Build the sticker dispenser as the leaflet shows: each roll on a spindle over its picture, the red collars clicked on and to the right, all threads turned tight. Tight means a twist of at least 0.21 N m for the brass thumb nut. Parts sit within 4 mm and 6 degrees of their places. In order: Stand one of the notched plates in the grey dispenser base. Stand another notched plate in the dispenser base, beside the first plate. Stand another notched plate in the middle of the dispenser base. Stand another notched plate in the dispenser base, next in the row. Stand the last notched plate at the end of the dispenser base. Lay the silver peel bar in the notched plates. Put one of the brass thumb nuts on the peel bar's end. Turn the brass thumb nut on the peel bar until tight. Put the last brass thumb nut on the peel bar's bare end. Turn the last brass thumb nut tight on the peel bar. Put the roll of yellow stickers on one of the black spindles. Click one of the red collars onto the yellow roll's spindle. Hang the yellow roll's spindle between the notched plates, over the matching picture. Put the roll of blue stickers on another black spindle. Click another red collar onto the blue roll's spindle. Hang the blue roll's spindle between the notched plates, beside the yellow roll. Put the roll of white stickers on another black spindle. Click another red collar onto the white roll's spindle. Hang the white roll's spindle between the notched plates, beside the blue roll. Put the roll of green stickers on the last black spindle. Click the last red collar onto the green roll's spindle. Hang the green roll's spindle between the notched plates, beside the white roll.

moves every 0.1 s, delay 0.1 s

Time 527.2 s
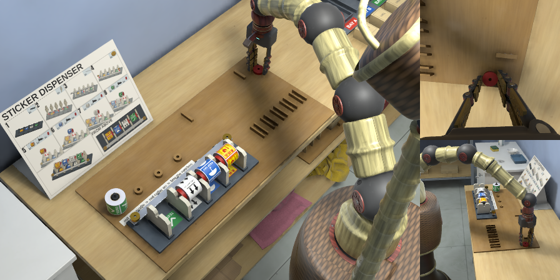C552 R541864614500600500418500557038e568740527

R500492498
R498486496
R490482486
R481484473
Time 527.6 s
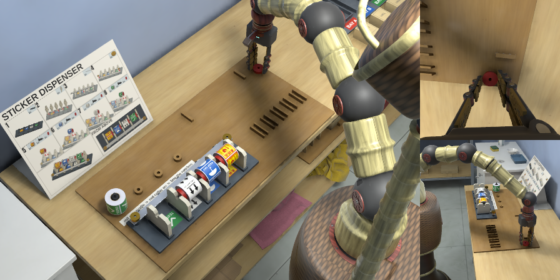C552 R540861614500600500418500557037e568739526

R473487463500500499500
R468490458
R467492457
R467492457
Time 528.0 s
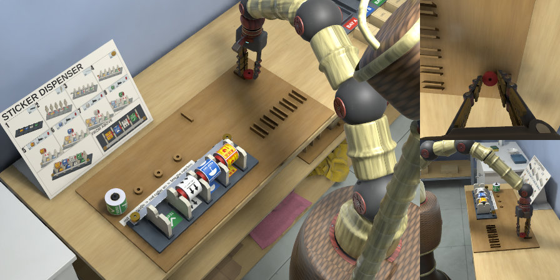C552 R530856600501600500418501557037e563729518

R468492457
R468492457
R468492456
R467491457
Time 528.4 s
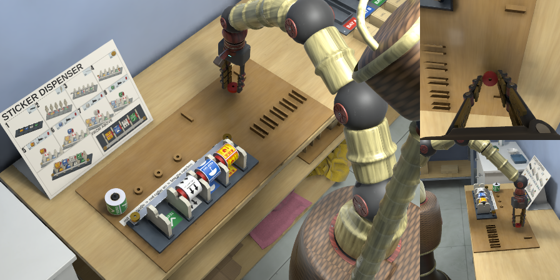C552 R516854583501600500418501557037e556721508

R467492457
R467492457
R468492456499500501500
R468491456
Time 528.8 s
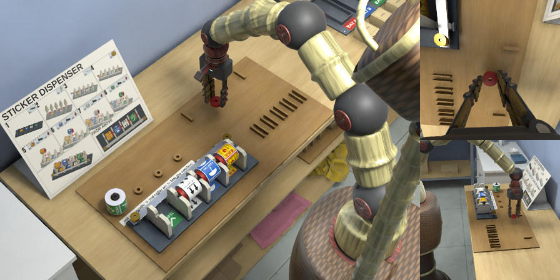C552 R502851565501600500418501557037e550715497

R468492456
R467492457
R467492457
R467492457
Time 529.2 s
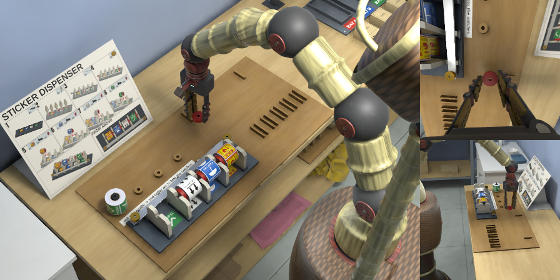C552 R488848546501600500418501557037e544711487

R468492457
R468492458
R468492458
R468492458
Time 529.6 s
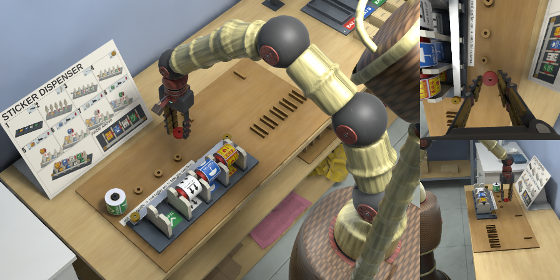C552 R474846528501600500418501557037e538709478

R468492458
R469492458
R469492457
R469492458
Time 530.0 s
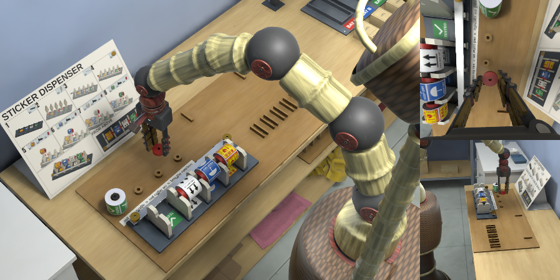C552 R460843510501600500418501557037e532709469

R468492458
R469492458
R468491458499500501500
R469492459
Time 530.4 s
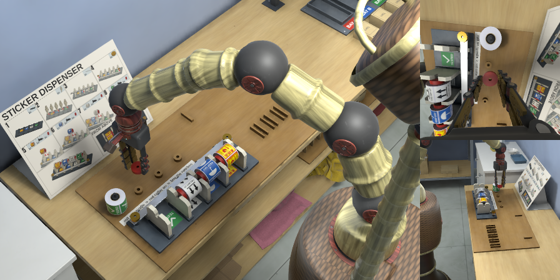C552 R445840492501600500418501557037e526710460

R472493462
R477496468
R487502481
R496509494
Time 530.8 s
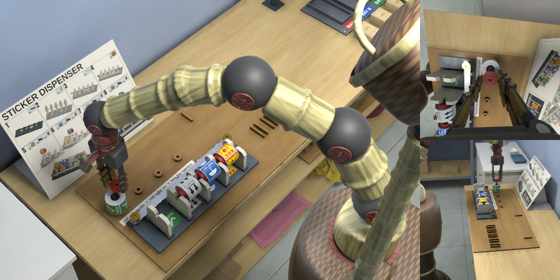C552 R433838476501600500418501557037e520713453

R501508500
R502501501
hold
hold
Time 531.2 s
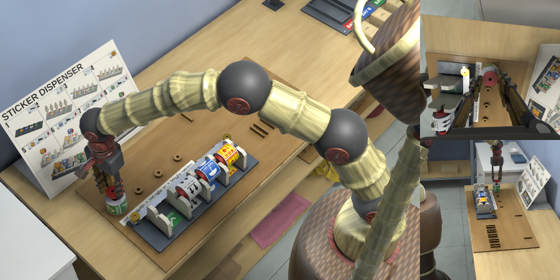C552 R431841475501600500418501557037e518715452

hold
hold
R502499501
R503499502
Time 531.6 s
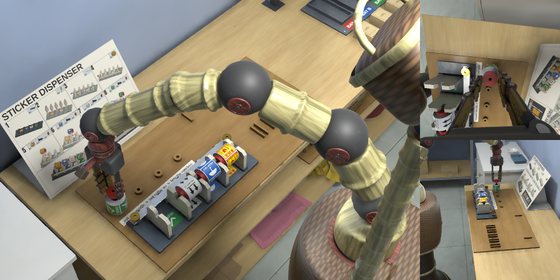C552 R432841474501600500418501557037e518715452

R503498502
hold
hold
hold
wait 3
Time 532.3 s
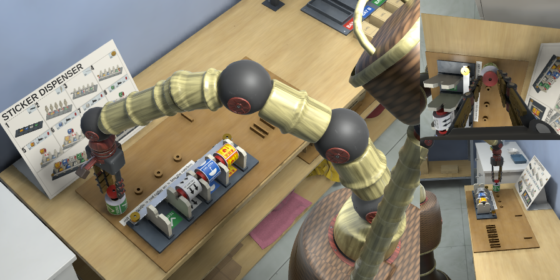C552 R432841475501600500418501557037e518715452

R501499500
R501500501
R501501501
hold
R502501500
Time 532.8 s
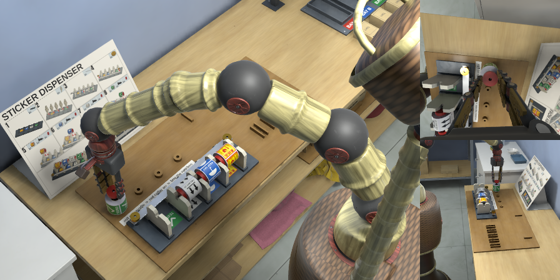C552 R432842475501600500418501557037e518715453

R502502500
R502503500
R501503500
R501504500
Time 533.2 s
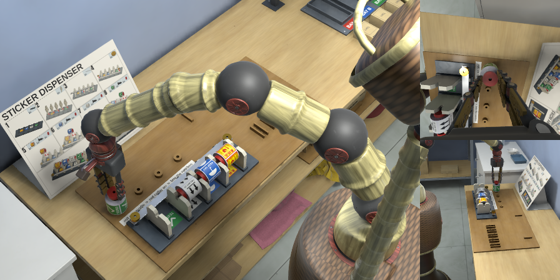C552 R432844475501600500418501557037e518716453

R501504500
R502503500
R502503500
R502504500
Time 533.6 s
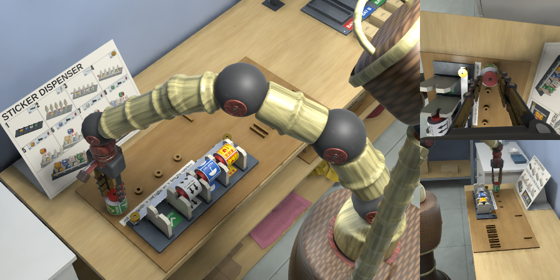C552 R432846475501600500418501557037e517717453

R501504500
R501507500
R502509500
R502512500
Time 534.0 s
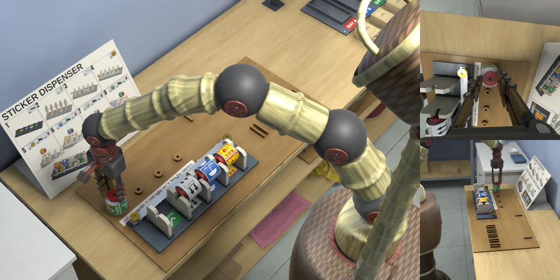C552 R432847475501600500418501557037e516718453

R502514500
R502515500
R501498500
hold
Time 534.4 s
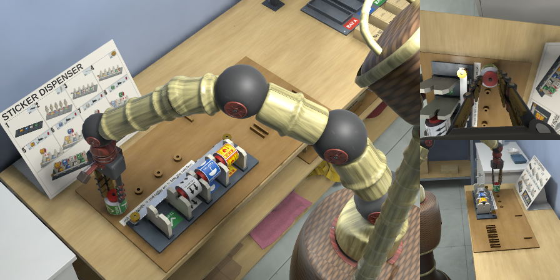C552 R432847475501600500418501557037e515719453

hold
hold
hold
hold
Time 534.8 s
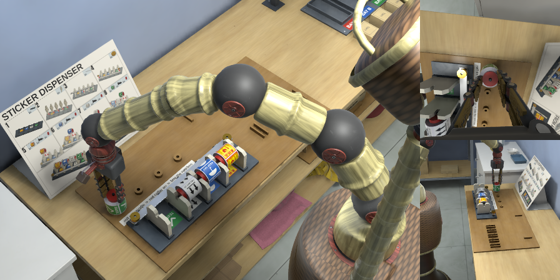C552 R431847475501600500418501557037e516718453

hold
hold
R502497500500500500517
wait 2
R502498500
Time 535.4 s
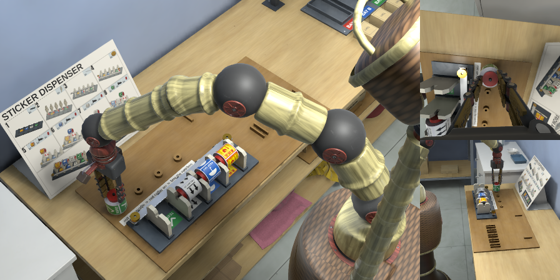C552 R432847475501600500418501557037e516718453

hold
hold
hold
hold
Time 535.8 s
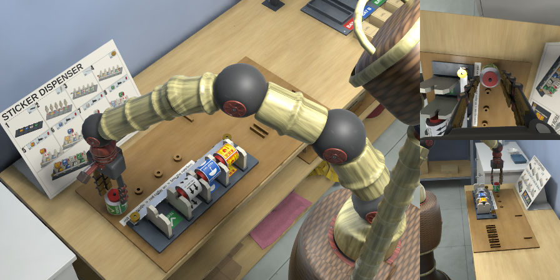C552 R432847475501600500418501557054e516718453

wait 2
R502492500
R502487500498500502500
R502488501491500507500
R503495502483500511513
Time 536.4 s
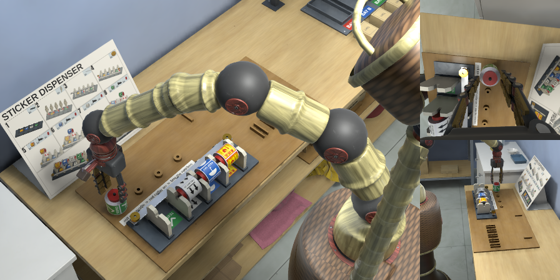C552 R432844475499600497418500557054e518716453

R503498503477500515500
R503500502475500517500
R502500502474500518500
R502500502473501519500
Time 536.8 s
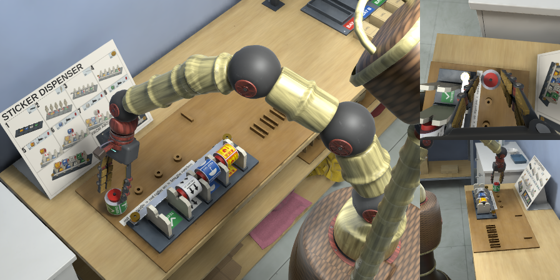C552 R432844475478591466418501557059e524715463

R502501502473501519500
R502500502474500519500
R502499502476500518500
R502499502478501515500
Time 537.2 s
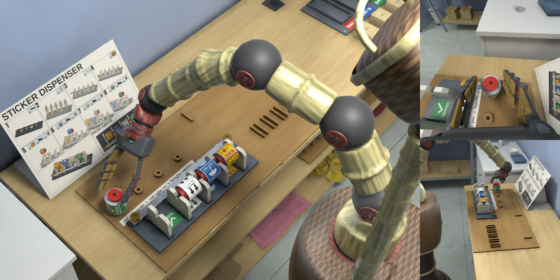C552 R432844476457564437418501557067e526724477

R502499502483501511500
R502499501489500508500
hold
hold
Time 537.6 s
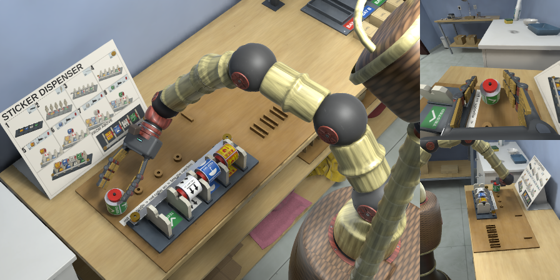C552 R433845476449543426418501557067e525735486

R502498500
hold
hold
hold
hold
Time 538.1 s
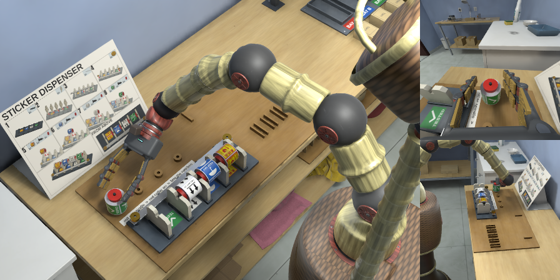C552 R433845476449543426418501557067e525736486

hold
R501504500
R500512500499501500500
R500522500
R501527500500500501480
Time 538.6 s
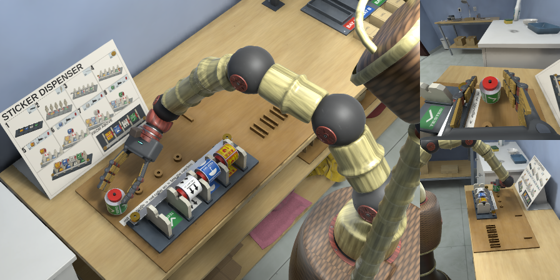C552 R432849476448542426418501557067e524738487

R501523500
R502516500
R502507500
hold
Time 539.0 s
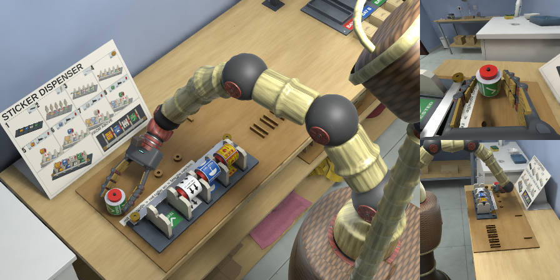C552 R432858476448542425418501557064e521745489

hold
hold
hold
hold
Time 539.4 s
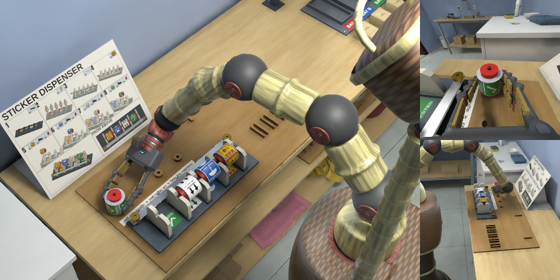C552 R432858476448542426418500557057e521746489

R501492500
R502485500
R502471500
R502460500500500499500
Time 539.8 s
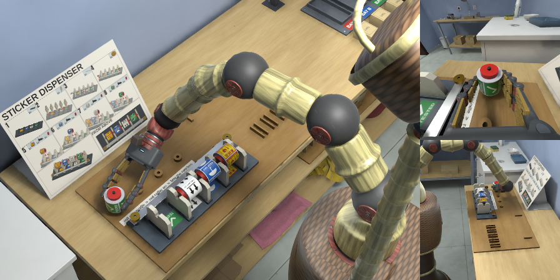C552 R432855476448542426418500557056e522744488

R505452499503500497500
R510451497507500494500
R518461494514501489500
R526474492521501483500
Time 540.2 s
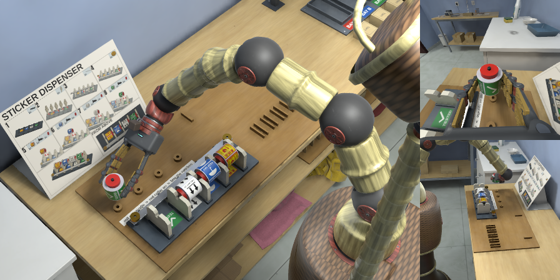C552 R435836476450551430419501559056e528727483

R529487490524501480500
R529494491525502480500
R529499492525502480500
R529499493525502479500
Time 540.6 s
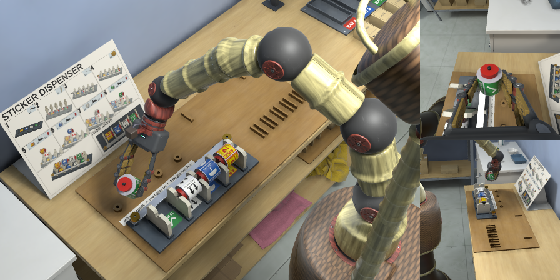C552 R447832471467583454421503562056e538706467

R529498492525502479500
R528498492525502480500
R528498491525501480500
R529499491524502480500
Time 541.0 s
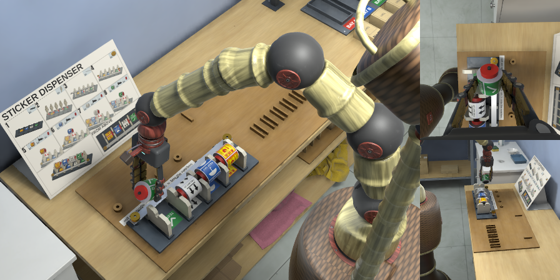C552 R459832468494599488424503565056e541697452

R527500493523502482500
R524501494520501484500
R515505496513501489500
R507508499506501495500
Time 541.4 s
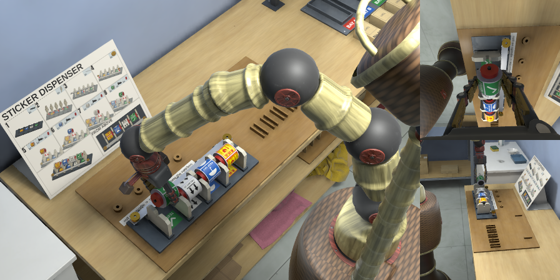C552 R469833465518597518426501567056e538697442

R503507501
hold
hold
hold
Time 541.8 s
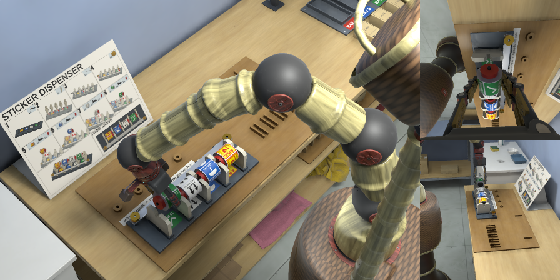C552 R470835466520596521427501568056e535699440

hold
hold
hold
hold
R502498500
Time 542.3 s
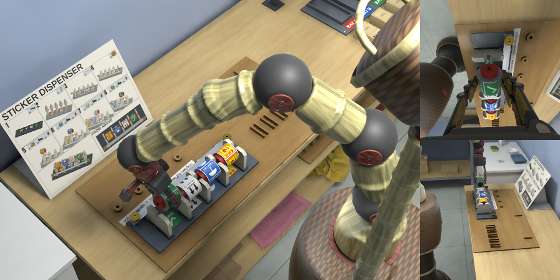C552 R470835465520596521427501568056e535699440

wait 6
R502499500
R503501501
R503503501500499500500
R502503501
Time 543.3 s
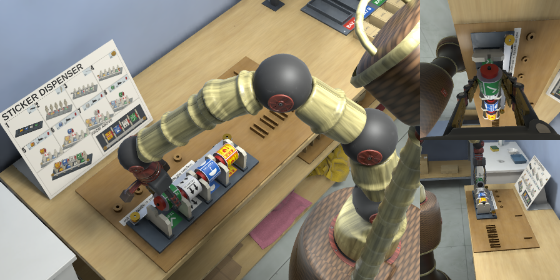C552 R470836465520596521427501568056e535699440

R502503501
R502503501
R503503502
R503503501501500499500
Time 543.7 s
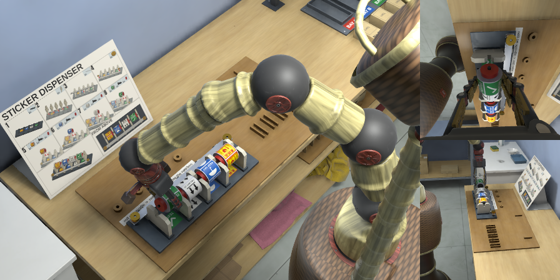C552 R471839466520596521426501567056e534700441

R502503500502500499500
R500503499503500498500
R499503498504500497500
R499503498504500497500
